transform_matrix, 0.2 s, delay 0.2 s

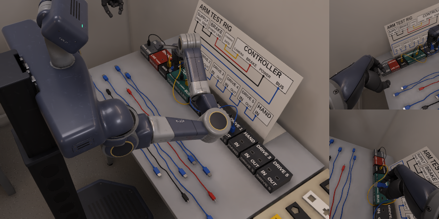R 481 100 205, -6 6 -100, 44 90 3, 2, tips 15 35 124, 16 60 125, 7 45 63, -10 42 56, -22 41 51. L 380 417 313, 0 -34 -94, -100 0 0, 14, tips 15 -26 124, 15 -68 125, 7 -43 74, -10 -40 66, -21 -39 59. Base. Camera -115 -774 1117, 35 57 -74, 85 -53 0
right matrix: -0.894 0.444 -0.060 0.481 0.441 0.896 0.060 0.100 0.080 0.027 -0.996 0.205; gripper: 0.002; thumb: 0.015 0.035 0.124; index: 0.016 0.060 0.125; middle: 0.007 0.045 0.063; ring: -0.010 0.042 0.056; little: -0.022 0.041 0.051
left matrix: 0.001 -1.000 0.004 0.380 -0.941 -0.003 -0.338 0.417 0.338 -0.004 -0.941 0.313; gripper: 0.014; thumb: 0.015 -0.026 0.124; index: 0.015 -0.068 0.125; middle: 0.007 -0.043 0.074; ring: -0.010 -0.040 0.066; little: -0.021 -0.039 0.059
base: 0.000 0.000 0.000

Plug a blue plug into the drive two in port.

right matrix: -0.946 0.273 0.174 0.514 0.285 0.957 0.046 0.051 -0.154 0.093 -0.984 0.204; gripper: 0.000; thumb: 0.021 0.064 0.111; index: 0.021 0.031 0.111; ring: -0.010 0.043 0.056; little: -0.021 0.041 0.052
left matrix: 0.001 -1.000 0.004 0.380 -0.941 -0.003 -0.338 0.416 0.338 -0.004 -0.941 0.313; little: -0.021 -0.039 0.060
